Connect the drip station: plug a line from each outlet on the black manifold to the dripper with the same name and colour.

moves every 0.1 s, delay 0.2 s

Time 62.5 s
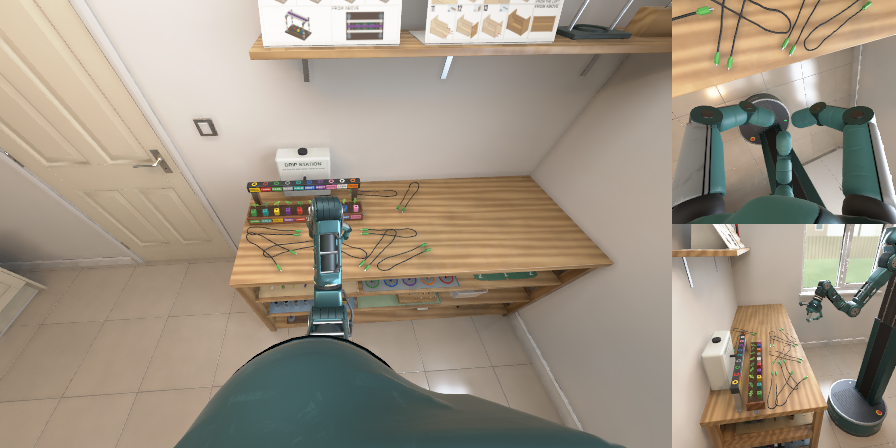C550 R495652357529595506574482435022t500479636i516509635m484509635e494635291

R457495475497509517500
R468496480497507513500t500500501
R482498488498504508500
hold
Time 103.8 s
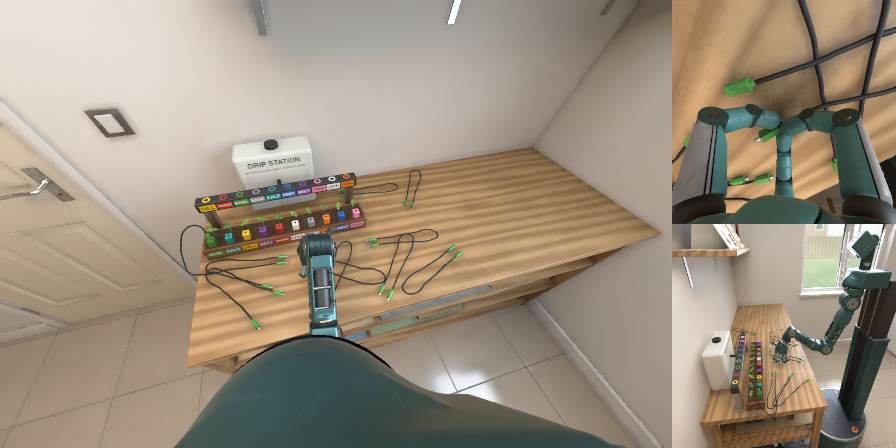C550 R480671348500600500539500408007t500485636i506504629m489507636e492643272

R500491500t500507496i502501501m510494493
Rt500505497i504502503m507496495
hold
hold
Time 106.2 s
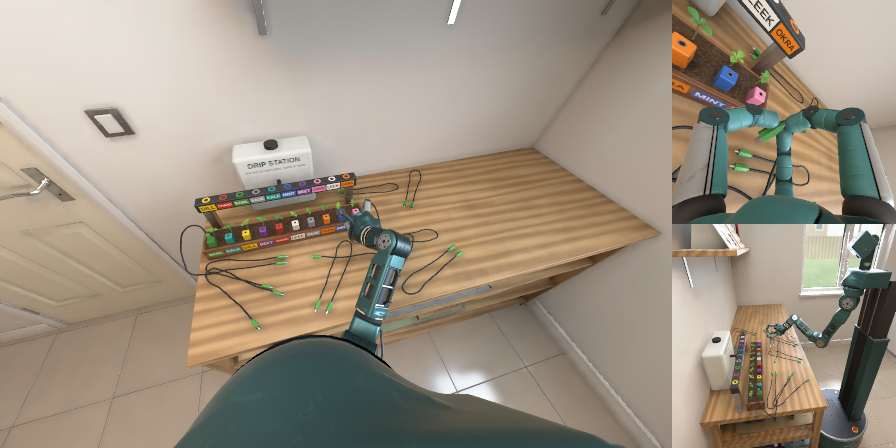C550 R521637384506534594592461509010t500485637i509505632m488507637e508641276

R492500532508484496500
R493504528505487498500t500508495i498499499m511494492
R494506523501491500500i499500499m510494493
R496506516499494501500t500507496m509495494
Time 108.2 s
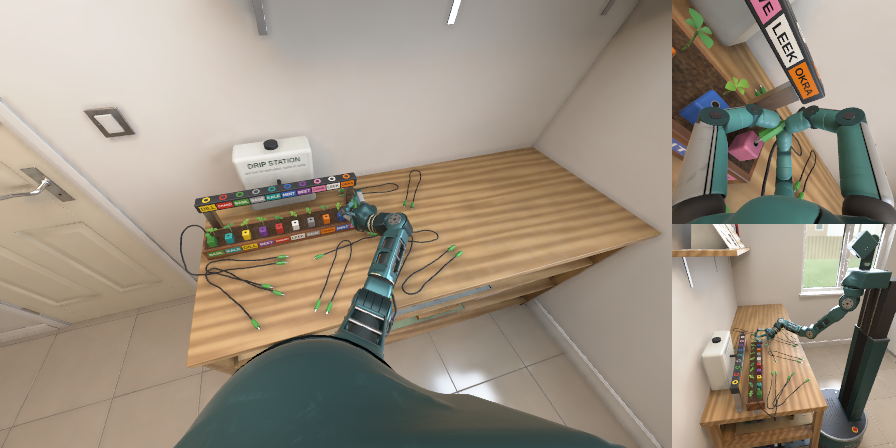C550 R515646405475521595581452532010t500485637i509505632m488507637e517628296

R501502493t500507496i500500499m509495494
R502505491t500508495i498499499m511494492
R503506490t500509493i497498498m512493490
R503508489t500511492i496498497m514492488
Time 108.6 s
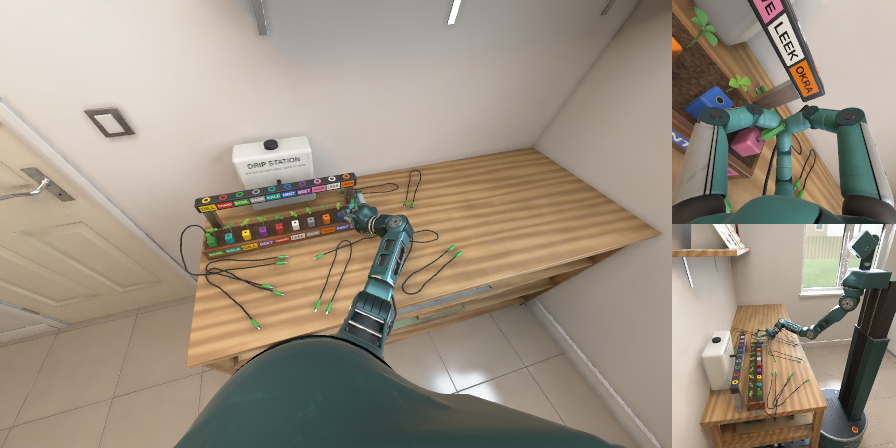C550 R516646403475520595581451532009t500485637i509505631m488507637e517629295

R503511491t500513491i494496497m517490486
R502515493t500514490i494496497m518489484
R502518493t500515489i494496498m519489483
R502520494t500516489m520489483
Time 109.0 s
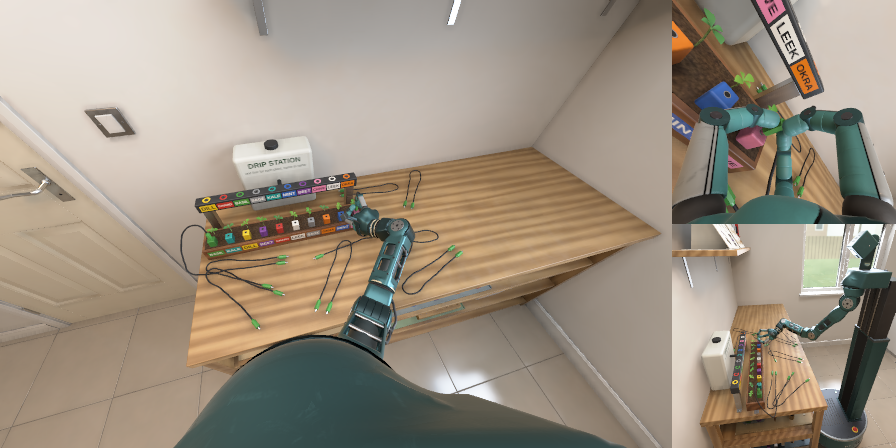C550 R517646401475519595581451531007t500485638i506504628m489507638e517631293

R502520495t500516488i493496497
R501516496
Rt500517487i492496497m521488481
hold
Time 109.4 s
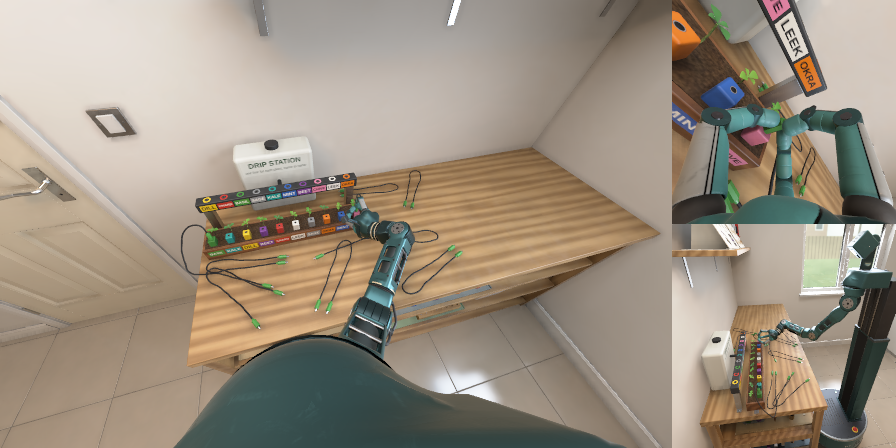C550 R517648401475518595581450530007t500485639i506504629m489507639e517631293

R501515496
R501510498
R500505499
R500501499
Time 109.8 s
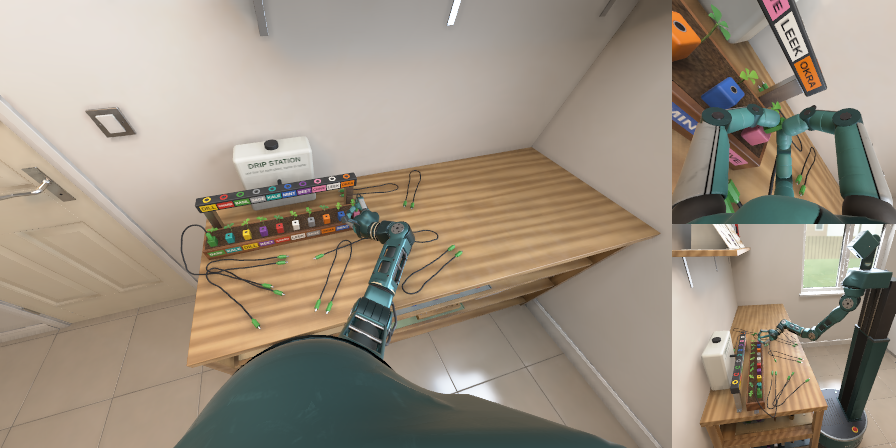C550 R517648401475518595581451531007t500485639i506504629m489506640e517631292

R500499500
R500499500t500512490i497498500m515491486
Rt500502495i505503505m503498493
Rt500495497i511507507m495503496
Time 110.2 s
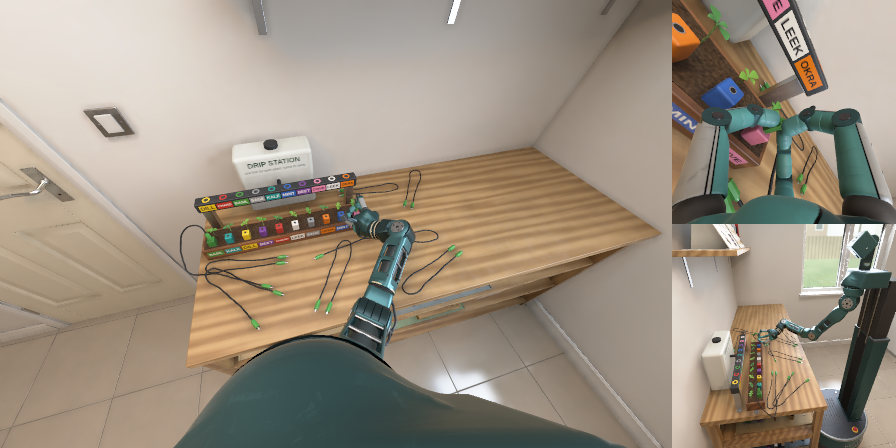C550 R517647400475521595582452532006t500485639i505503629m489507640e517631291

Rt500494498i513508508m494504497
Rt500495498i515508508m494503498
R500498501t500498500i513507507m497502500
Ri512507506
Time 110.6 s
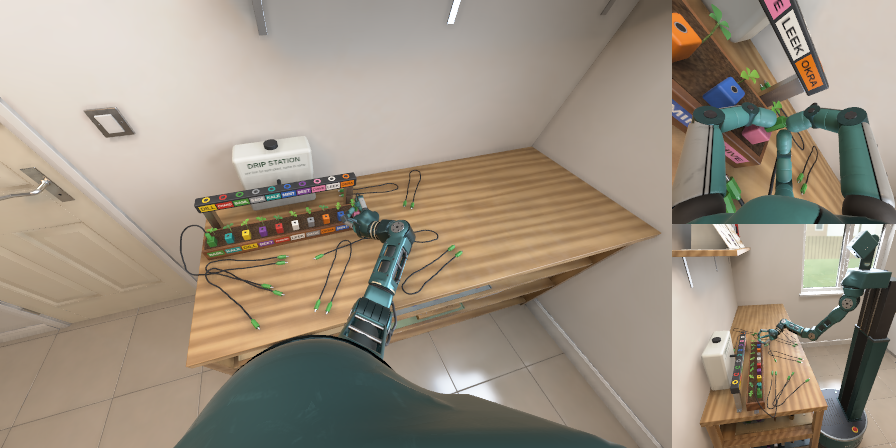C550 R517648400475521595582452532018t500480637i512507633m484509636e517631292

R500498501i511506506
R500496498
R501493494i509505506
R503491488
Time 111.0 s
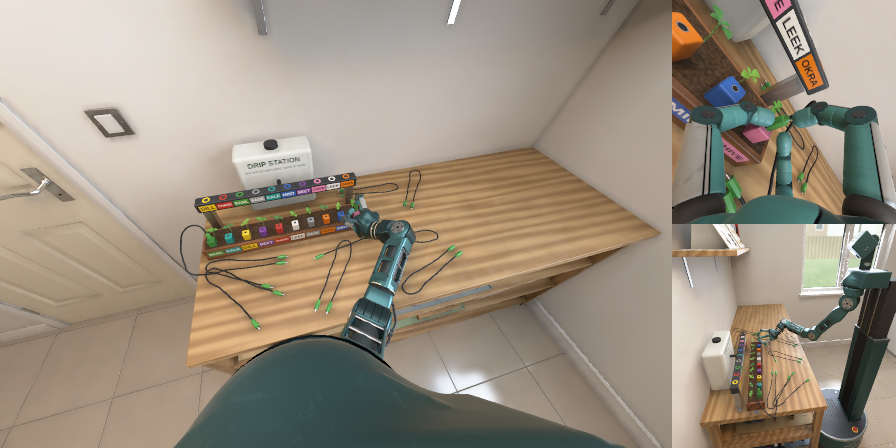C550 R517648399475521595582452532025t500479636i518510635m482510636e517631291

R505490481i500500501
R507487476i494497497
R508484473i493496496
R507484472
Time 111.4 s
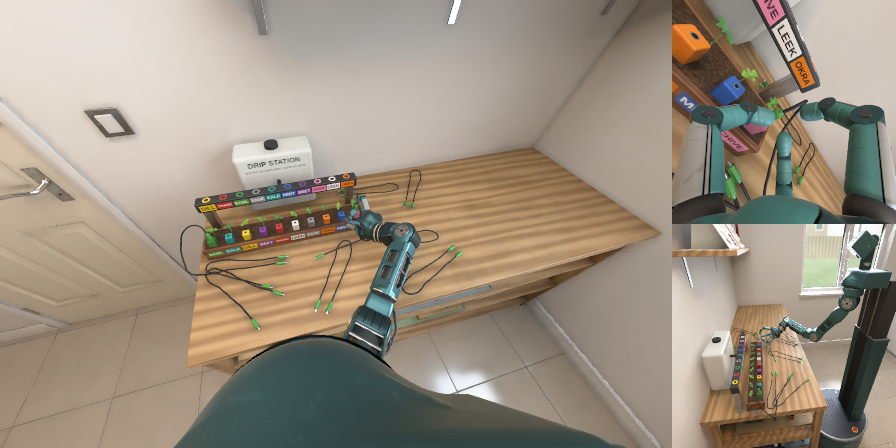C550 R519643393476521595581451532030t500479637i524514640m482510636e516634288

R506487475
R504492485
hold
hold
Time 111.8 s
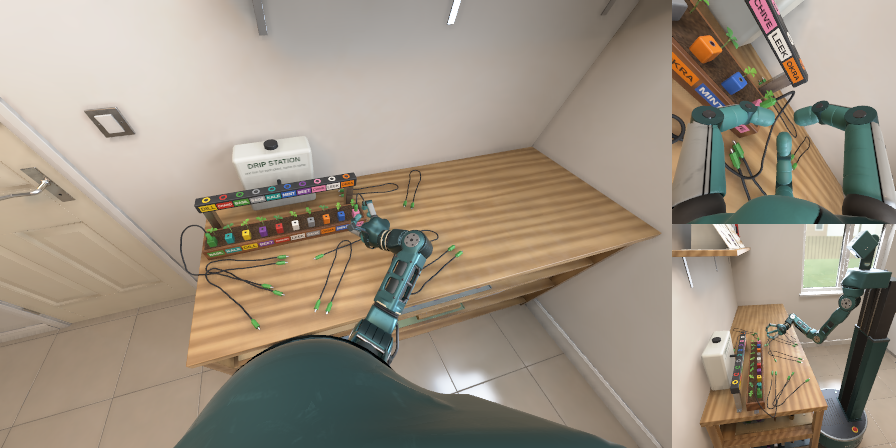C550 R521637382476521595581451532025t500479637i518511637m482510636e516637281

hold
R503501485506494490500t500497500i503502500m497502501
R505502471511488480500t500491500i508504500m492505501
R504504466513485474500t500487503i512507504m488507505
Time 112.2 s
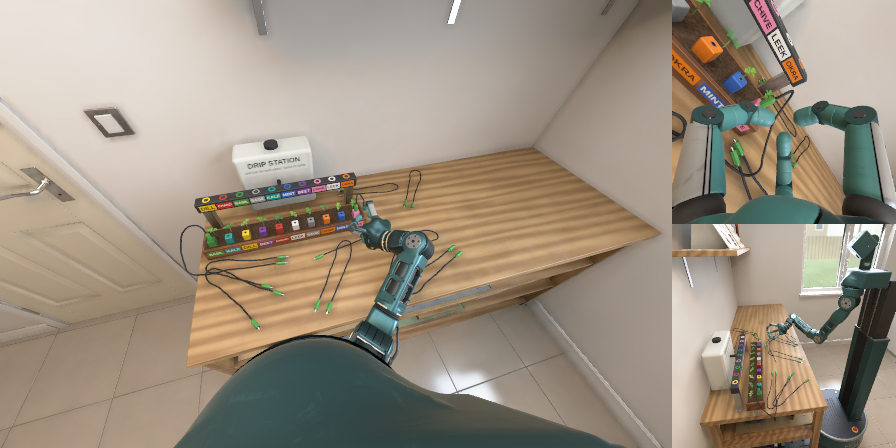C550 R521637381475520595580450532025t500479637i518511637m482510636e516637280

R500504469514483473500t500487507i511507507m488507507
R497506473513482473500
R495506476513481473500
R494506478513480473500
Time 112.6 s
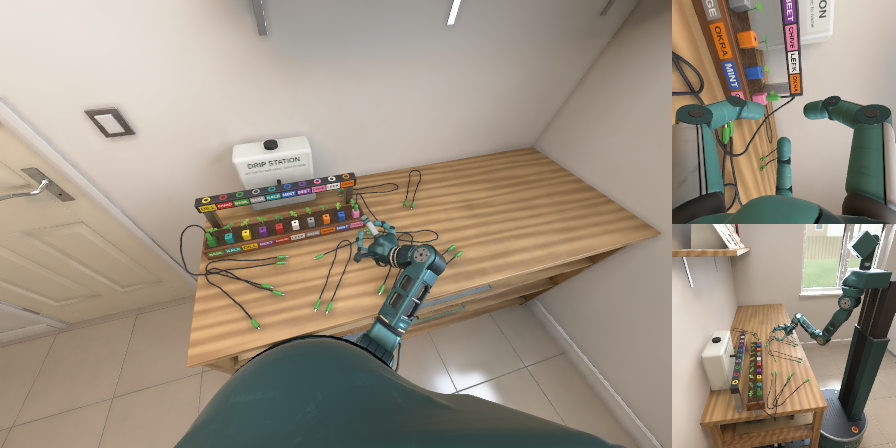C550 R522639368460514590548419534053t500465641i530517642m470518642e516640274

R494506479512480473500
R493506479511479474500
R493505480511478474500
R492505482511478474500
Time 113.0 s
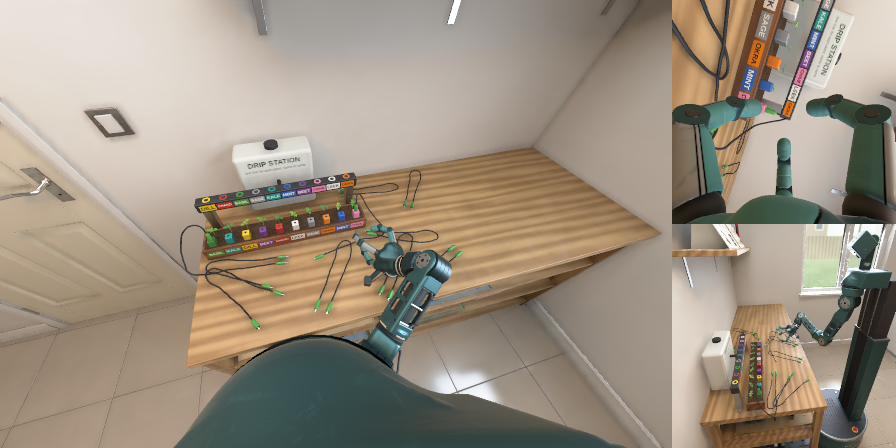C550 R519641358441518579503403525058t500463644i532518643m468519644e515641271

R491505483510478474500
R491505483509477474500
R491505483508477474500
R490505483507477474500
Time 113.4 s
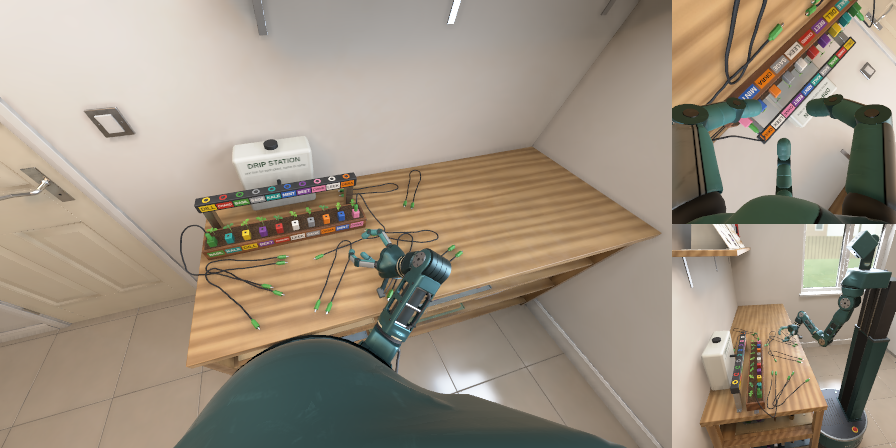C550 R515644349428533561461408504058t500463644i532518643m468519644e514642270

R490505483506476474500
R490505482506476474500
R490505482505476474500
R489505482504477474500
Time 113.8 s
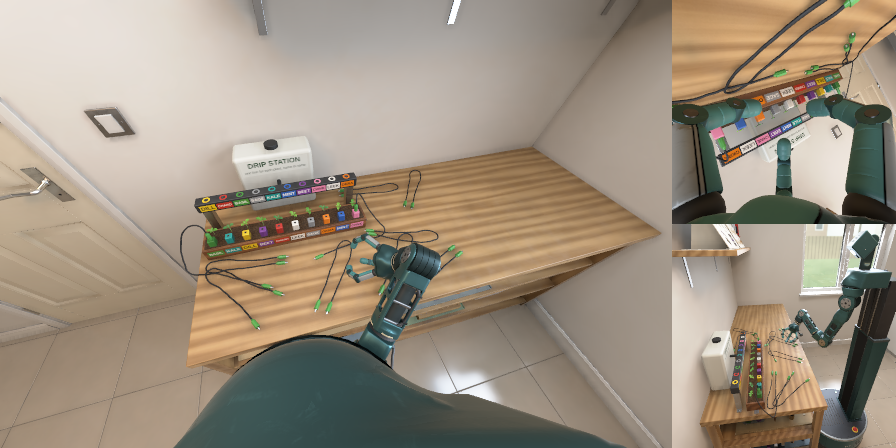C550 R512647341428556540433430476058t500463644i532518643m468519644e512642271

R488505482503477474500
R488506482502477474500
R488507481501477473500
R487507480501477473500
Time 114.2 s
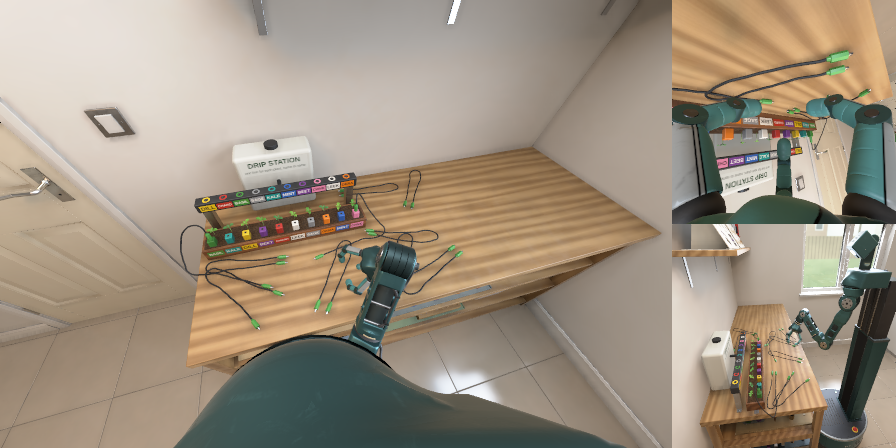C550 R507650333444580521424461448058t500463644i532518643m468519644e507643270

R486508478500478473500
R485509477499478472500
R485510476498479472500
R486511477498482475500
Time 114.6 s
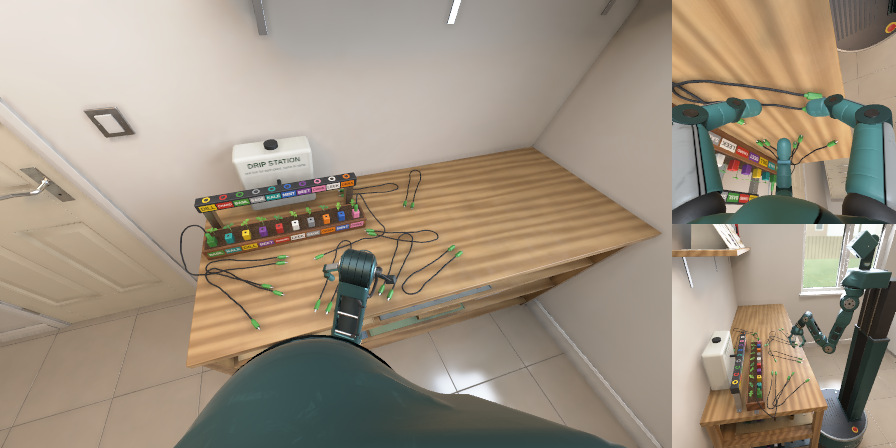C550 R503653324476597508436490424058t500463644i532518643m468519644e499645264

R487512479498485478500
R491511483498489483500
R494510488498492488500
R496510494499495493500
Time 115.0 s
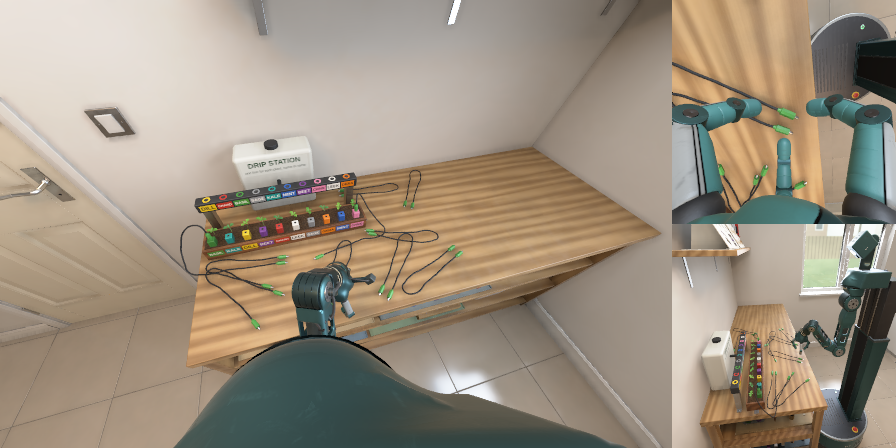C550 R498658314510599504457508410058t500463644i532518643m468519644e494647251

R497511497499497496500
R499508498
hold
hold
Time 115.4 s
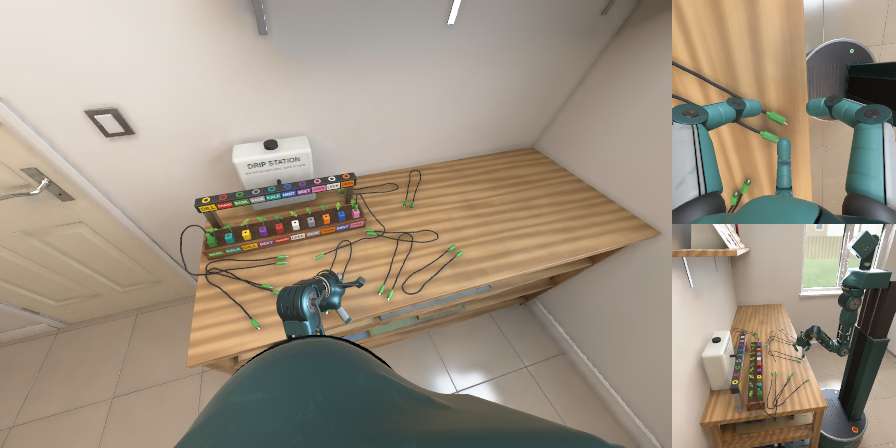C550 R497662312520598503464510407058t500463644i532518643m468519644e496647244

hold
R499509498
R499517496
R500518496
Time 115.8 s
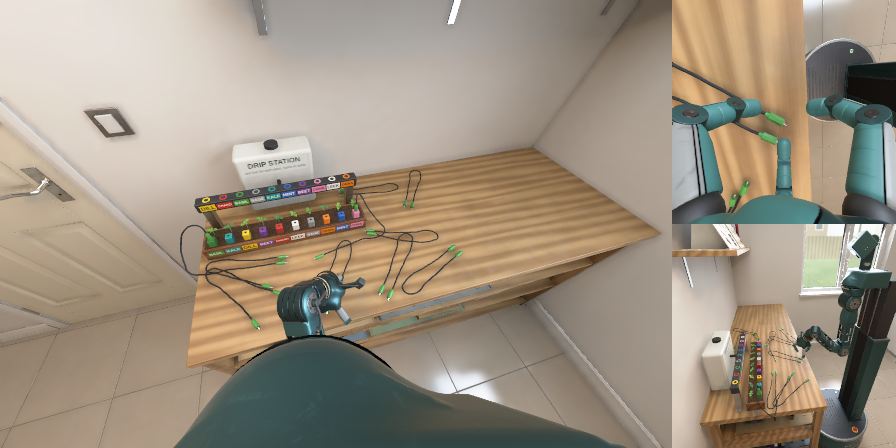C550 R497663311520598503464510407058t500463644i532518643m468519644e496647243

R500514498
R500511500
R500508501
R505504500
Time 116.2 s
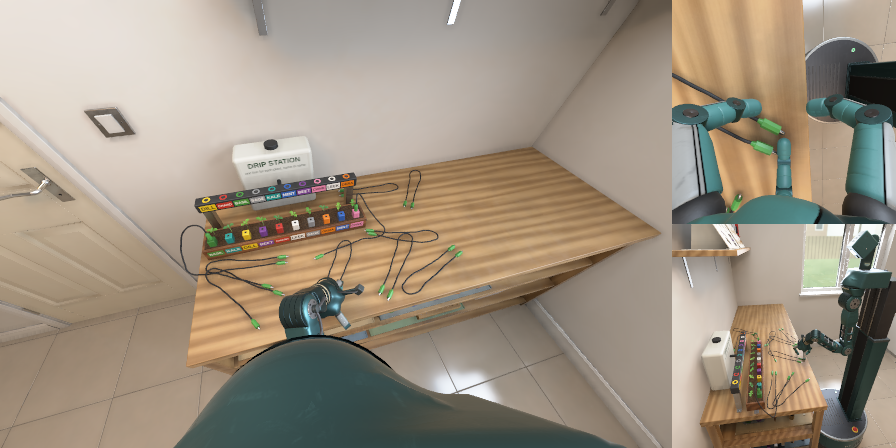C550 R497670310520598503464510407058t500463644i532518643m468519644e498647238

R510501499
R513500499
R513500499
R512500499
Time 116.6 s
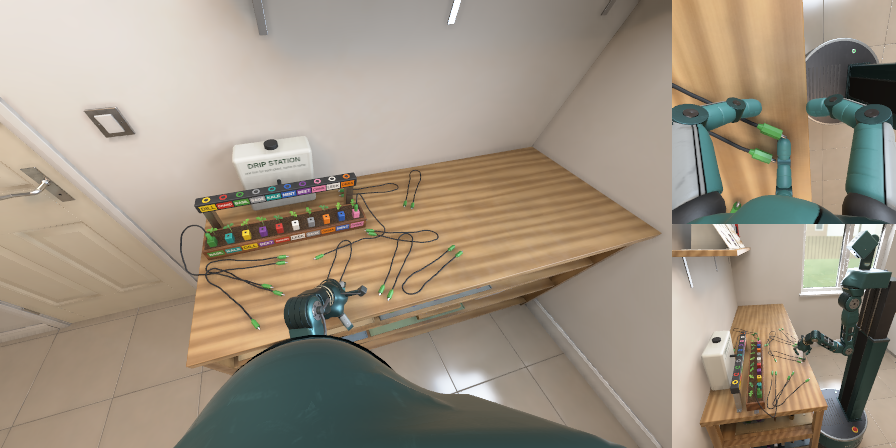C550 R500672310520598503464510407058t500463644i532518643m467519644e498647236

R511499499t500502497i498499496m502499496
R506494499t500503498i497498499m503498499
R501489500500499500500t500507497i492495497m509495497
R499490501500499502500t500511495i487492495m514492495
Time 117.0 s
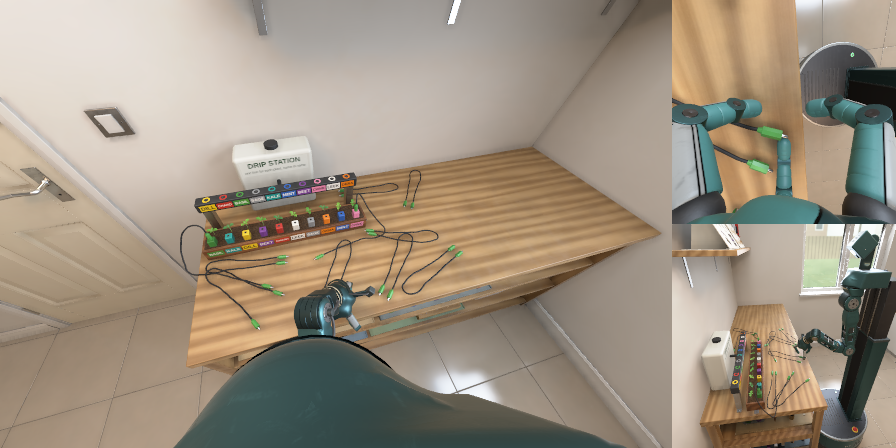C550 R504671310520598503464510407055t500464642i531518642m469518642e497646234

R499494501499498504500t500500497i498499495m502499495
R498496501499498505500t500503497i498499497m502499497
R496497502499498505500t500504499i496498499m504498499
R494498502499498505500t500507499i495497500m505497500
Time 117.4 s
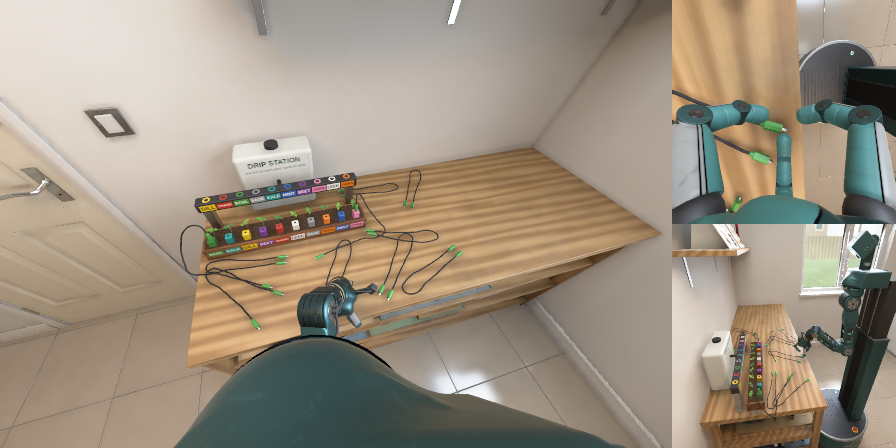C550 R504668310516599502465508406038t500470638i523513637m477513637e496647236

R493498503499498506500t500506500m505497500
R491498503499498506500t500505498i496498497m504498497
R490498503499498505500t500509495i490494493m510494493
R488499504499498505500t500501500i499500500m500500501
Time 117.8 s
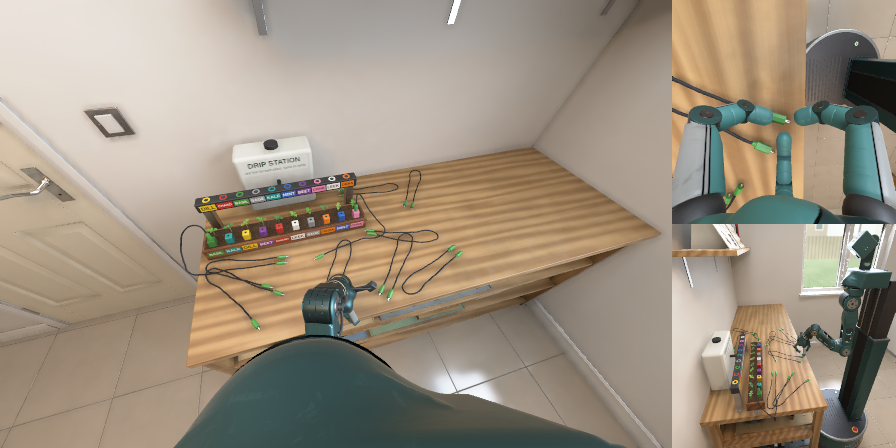C550 R501667311508600502468504405027t500478637i518511637m482510637e495647239

R488499505499498505500t500501500i496498499m504498499
R492499503t500497503i505503504m495503504
hold
R499500500500500501500m496502502
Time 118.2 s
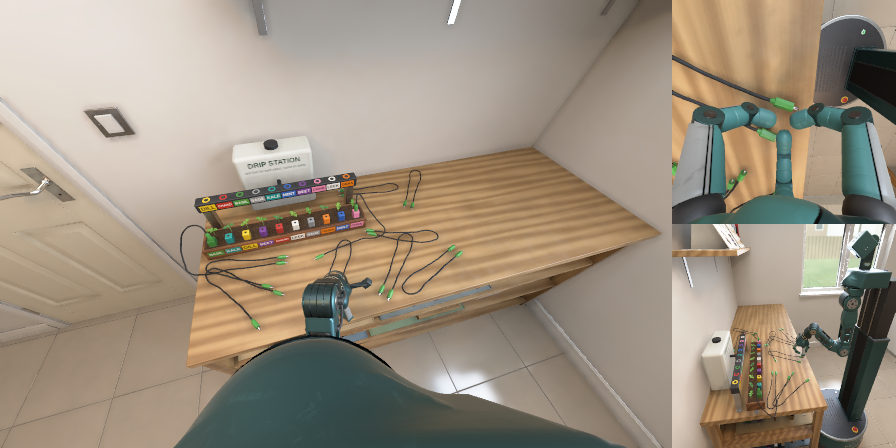C550 R496666313501600500470500405017t500481635i514508634m486508635e495647242

hold
hold
R504509506500498500500
R507518512500496500500
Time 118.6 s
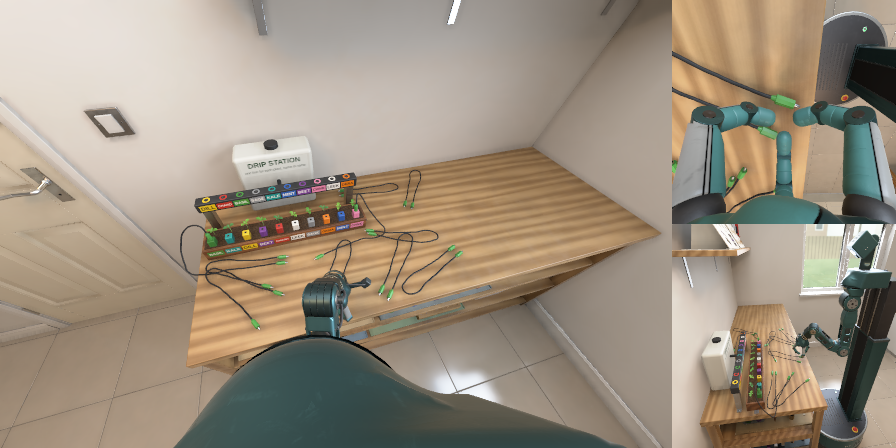C550 R496666313500600500470500404024t500480637i518510637m483510637e495647243

R507519511500497500500
R504515506
R502511502
R500509500
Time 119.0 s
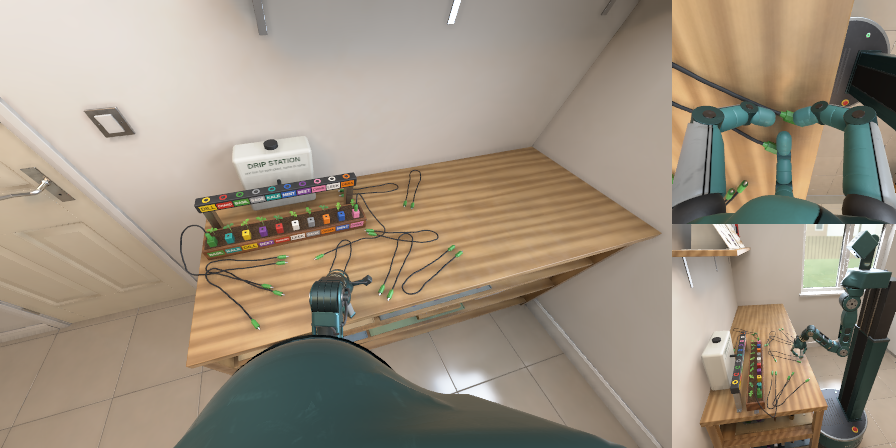C550 R498672316500600500474500403024t500480637i518510637m482510637e495647242

R500506500
R500505499t500498501
Rt500498502
hold
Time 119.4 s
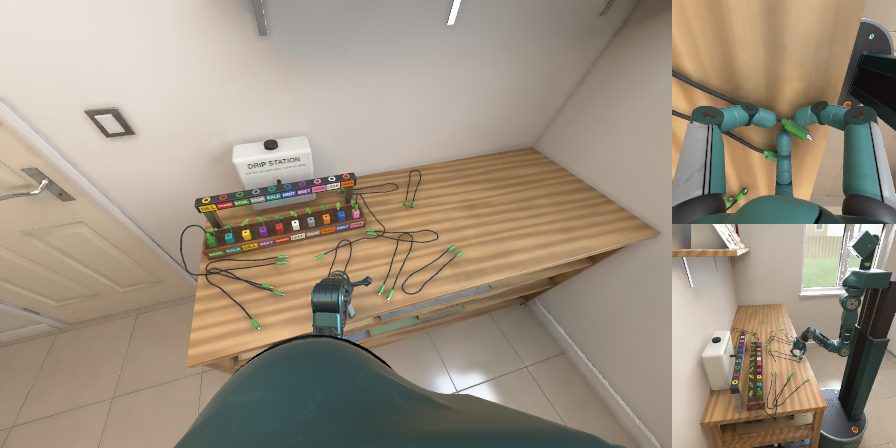C550 R498675317500600501474501403023t500481635i518510637m482510637e495647241

Rt500502503i496497500m505497500
hold
Rt500497503i495497500
Rt500496502i501500500m505497500
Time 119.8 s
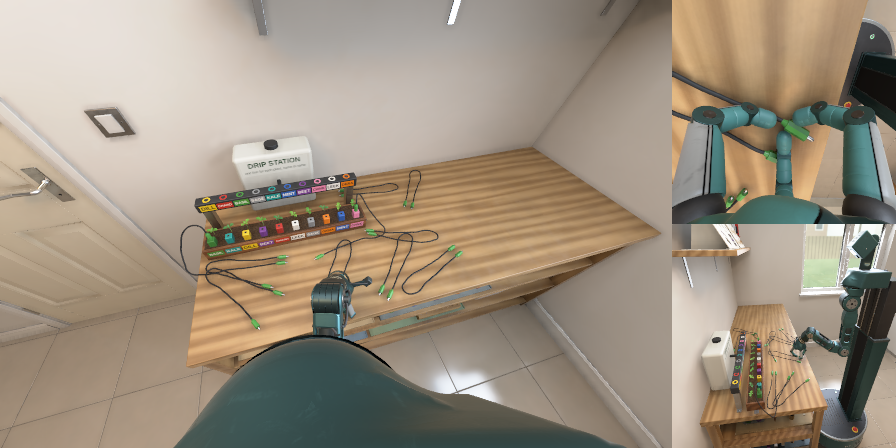C550 R498675317500600501474501403020t500482635i516509637m484509637e495647241

Rm502499500
Rt500501501i495497497m504498497
Rt500506498i488493492m509495492
Rt500510495i483490487m514492487
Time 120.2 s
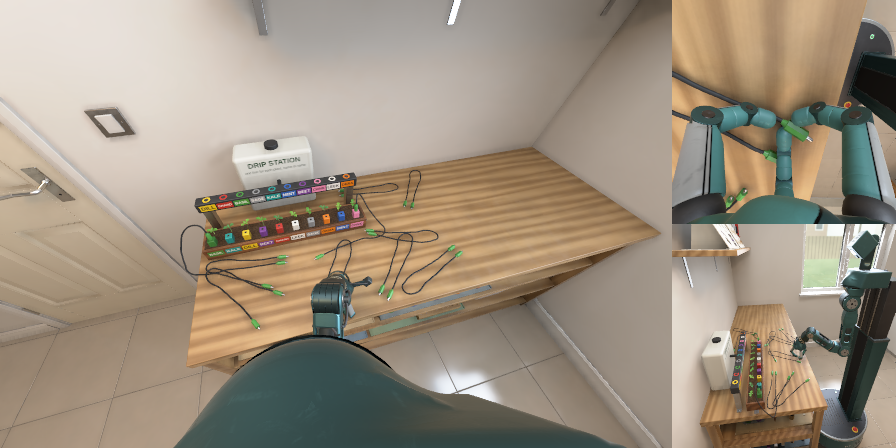C550 R498675317500600501474501403018t500481634i516509637m488507637e495647241

Rt500511495i482490486m515491487
hold
Ri483490487
Rt500505498i482490487m516491488
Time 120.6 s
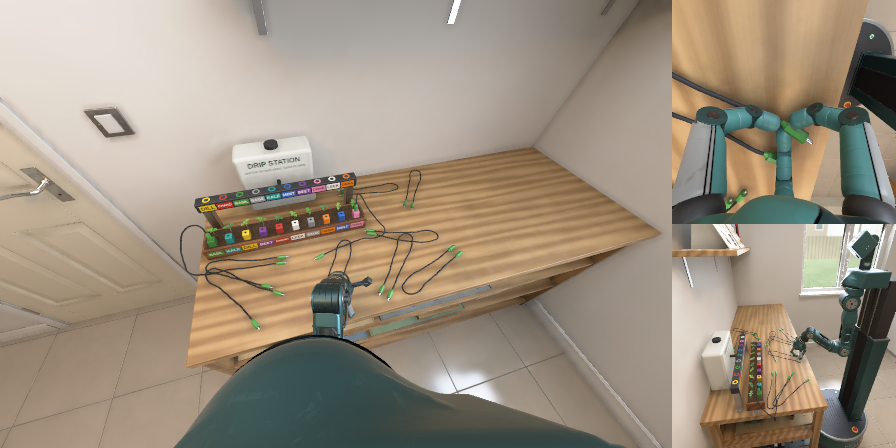C550 R498676317500600501474501403010t500488631i513508636m489506635e495647240

hold
Rt500505498
R500499500
R500496500m517490488
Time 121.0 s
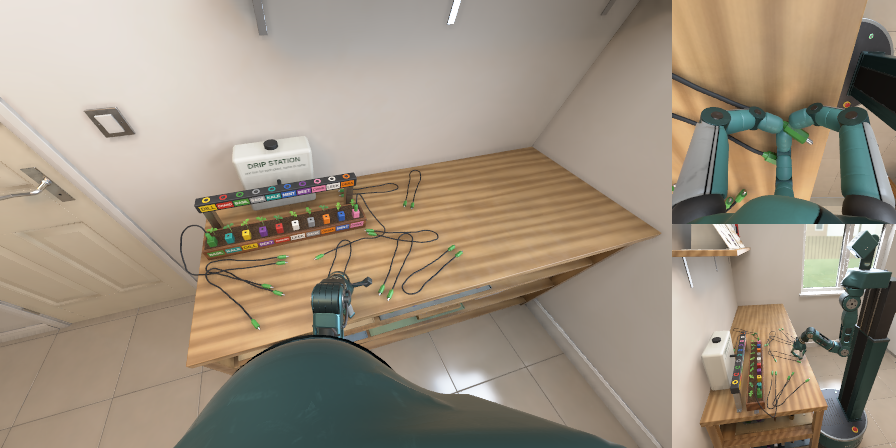C550 R498676317500600500474500403009t500489631i513508636m489506635e495647241

R500491500t500505497i481489486
R500486499t500506497
R500482499
R499479500m518490486
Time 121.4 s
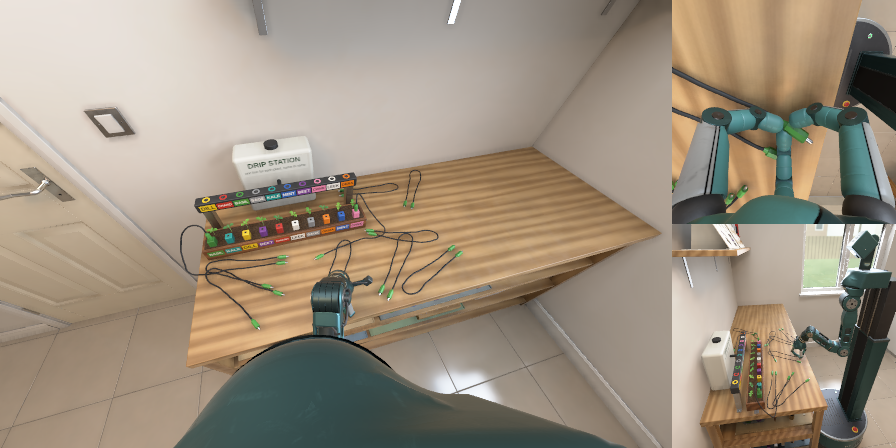C550 R498673317500600500474500403009t500490632i513508637m489506636e495647242

R499482501t500507496i480489485
R500491500
hold
Rt500507495m519489486
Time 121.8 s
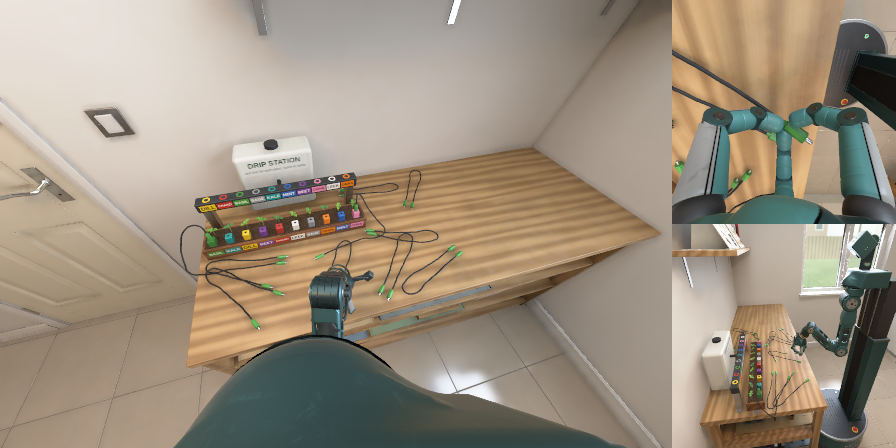C550 R498665317500600500474500403008t500490633i513508637m489506636e495647246

Ri480488484m519489485
R493494508506497499500
R481483521517492499500i479488484
R470475531526489499500
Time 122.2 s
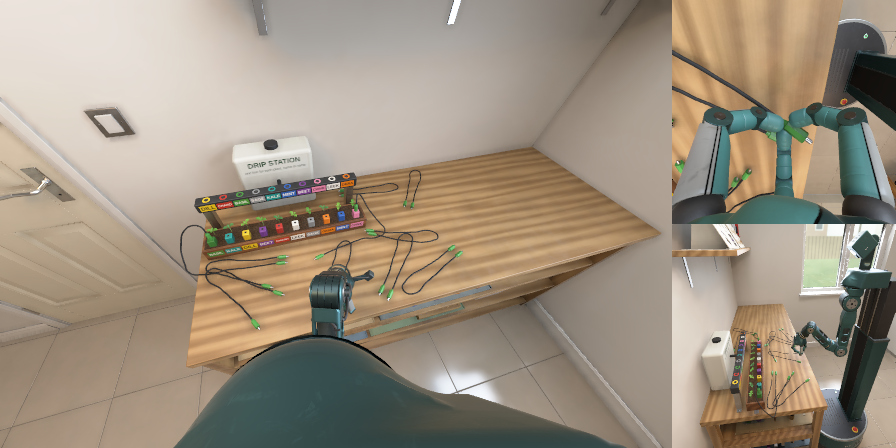C550 R498665317500600501474501403008t500490634i513508637m489506637e495647247

R464473537531488500500
R462474540533487501500
R461475542533487502500
R461475542534487502500t500508494
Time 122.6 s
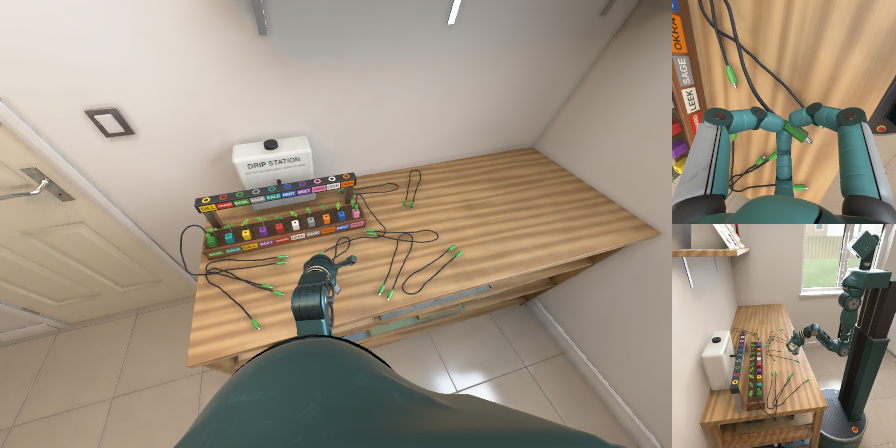C550 R485655332498592538490538408008t500490634i513508638m489506637e496647243

R462476542534487503500
R462476543533487503500
R462476544532486503500
R462478544530486503500
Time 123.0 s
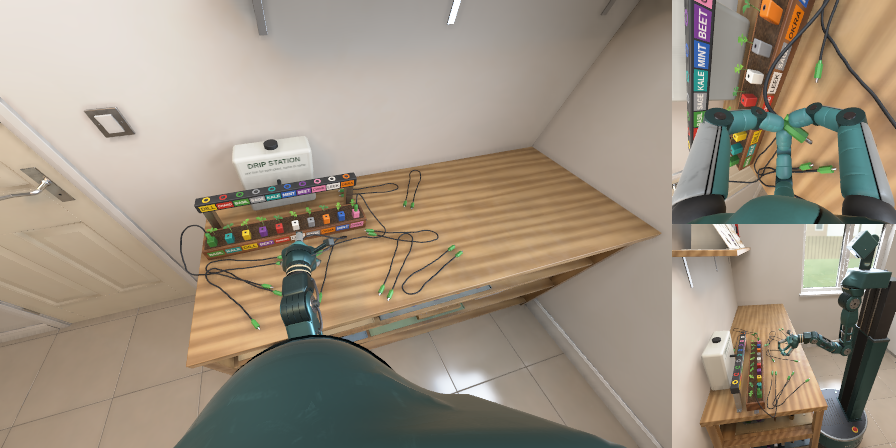C550 R468643351485564575503576435008t500491634i513508638m489506637e497647239

R465481546527486503500
R468490546521487502500
R474502545514489500500
R481511538508491499500
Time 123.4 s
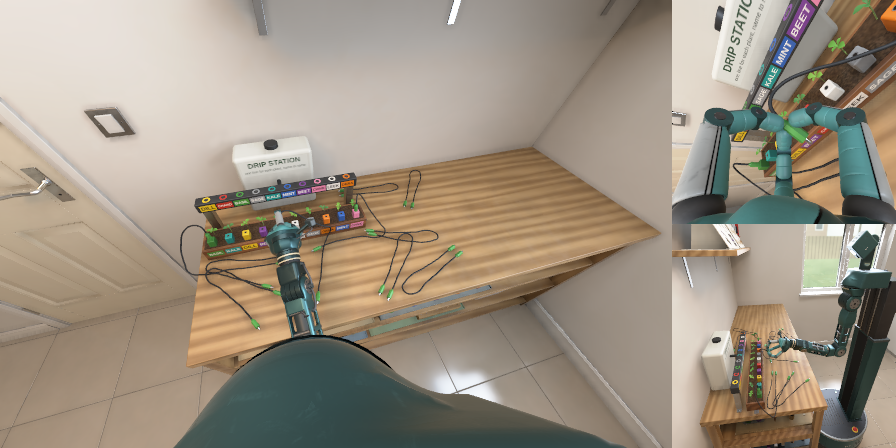C550 R452633370467529590509596473008t500491634i513508638m489506637e494647250

R486514529503494499500
R492511517
R497504507500499500500
R499501501500499500500
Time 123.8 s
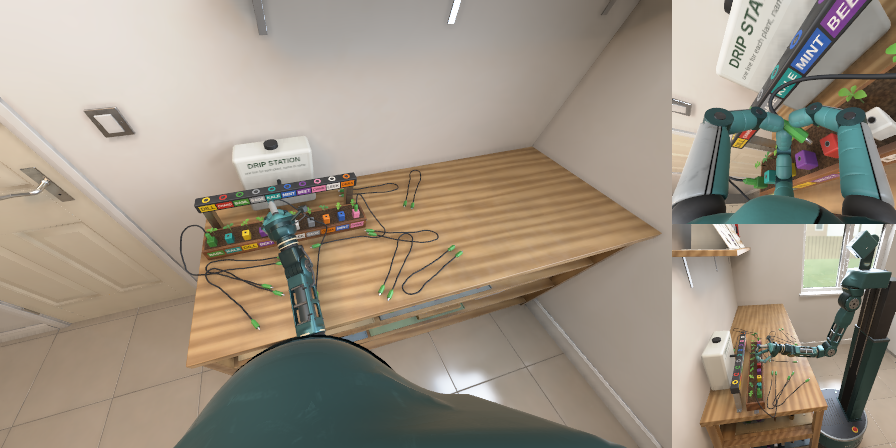C551 R444638385457521588513598483008t500491634i513508638m489506637e489645266

hold
hold
hold
hold
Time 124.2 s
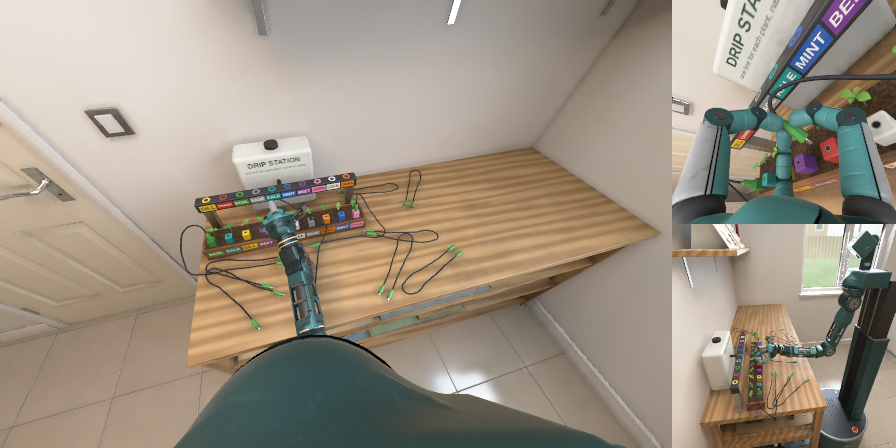C550 R444638386457521588513598483008t500491634i513508638m489506637e489644269

R499508502
R498516504
R498517503
R499512501
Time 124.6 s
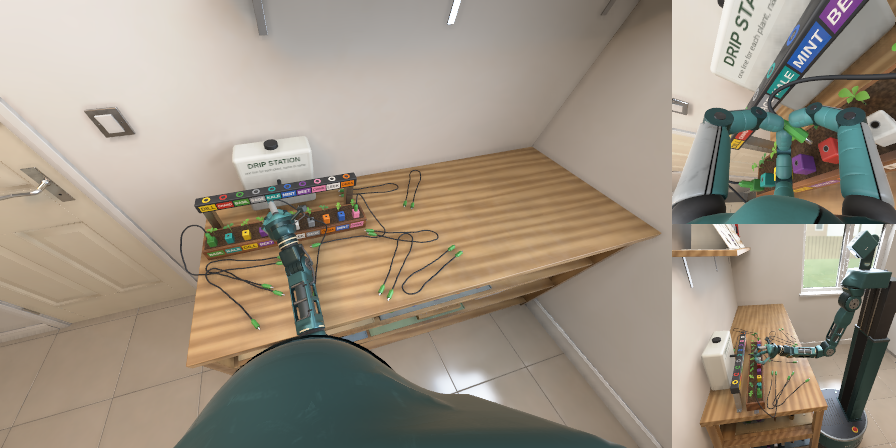C550 R444641386457521588513598483008t500491634i513508638m489506637e489644269

R500509500
R500508500
R500506499
R501506499
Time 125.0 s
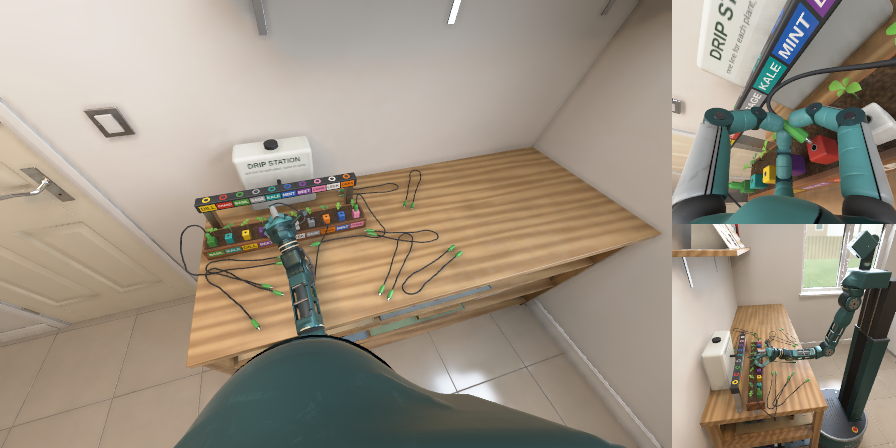C550 R443646387457521588513598483008t500491634i513508638m489506637e488644270

R502505496
R503505494
R504506492
R505505492
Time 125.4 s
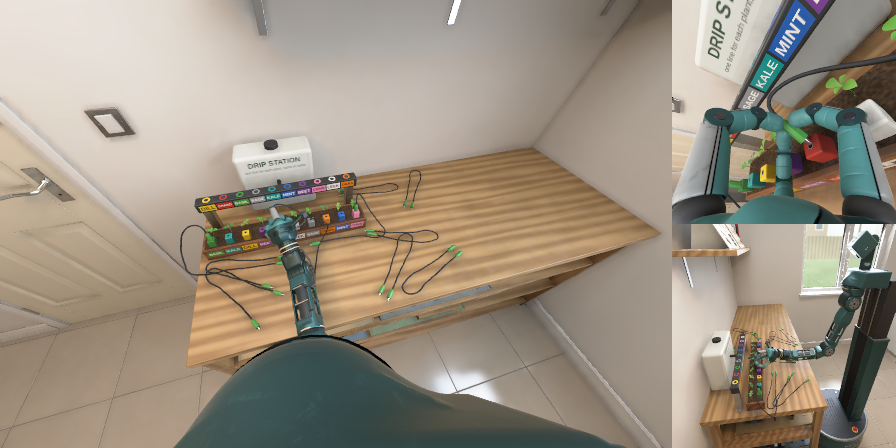C550 R444647386457520588513598484008t500490634i513507638m489506637e488644270

R506507490
R507511489t500509493i478488482m520488483
R507515490
R506518492
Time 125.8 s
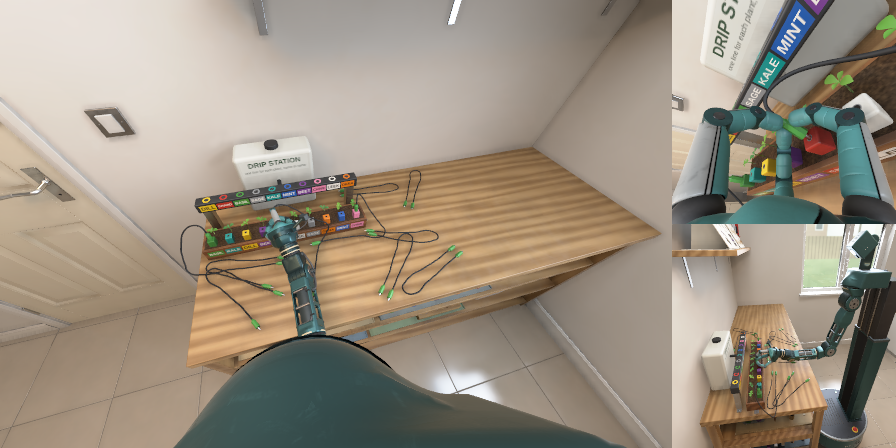C550 R445646384456519588512598485009t500489635i513508639m489506639e489644267

R505522493t500511493m521488481
R504525494
R504525495
Ri478487479m521488479
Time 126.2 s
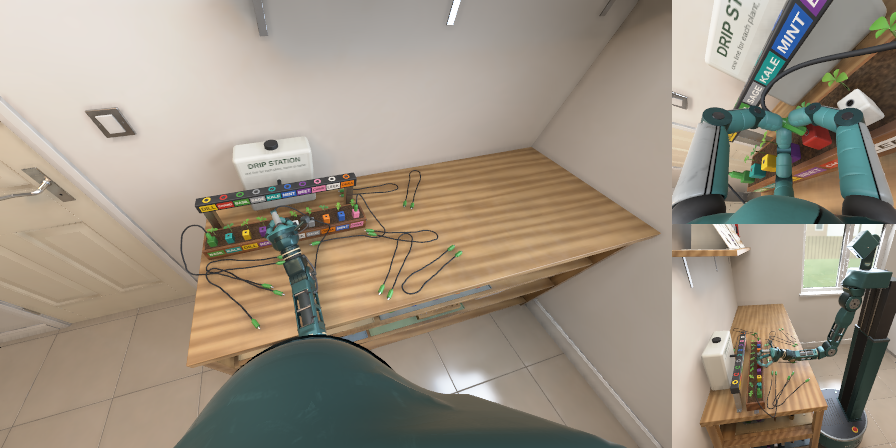C550 R445646383456516588512599488009t500489635i513507640m489506640e489645267

hold
hold
R504521496
R505518495
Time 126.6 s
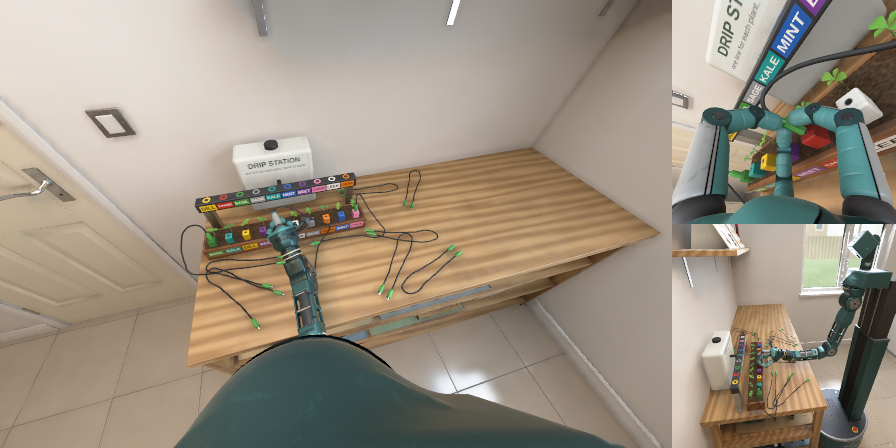C550 R445646382456516588512599488009t500488635i513507640m489506640e489645267

R506516494
R507516494
R506518494
R506520495
